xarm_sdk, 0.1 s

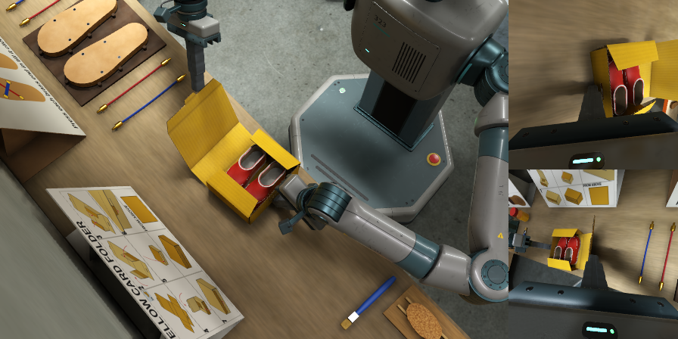R 501 -281 184, 38 37 -85, -1 -91 -41, 0. L 542 8 18, -1 -47 -88, -1 -88 47, 0. Base. Camera 935 269 1414, -28 -24 -93, -67 75 1
right.set_servo_cartesian([501.1, -281.0, 183.9, -154.4, -19.9, -9.9])
right.set_gripper_position(0)
left.set_servo_cartesian([542.1, 7.9, 18.0, 152.2, 0.1, -0.5])
left.set_gripper_position(0)
base.move(0.0, 0.0, 0.0)

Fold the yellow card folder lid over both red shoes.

right.set_servo_cartesian([503.6, -209.1, 199.1, -148.7, -9.5, -6.2])
left.set_servo_cartesian([542.1, 8.2, 17.1, 146.9, 0.1, -0.5])
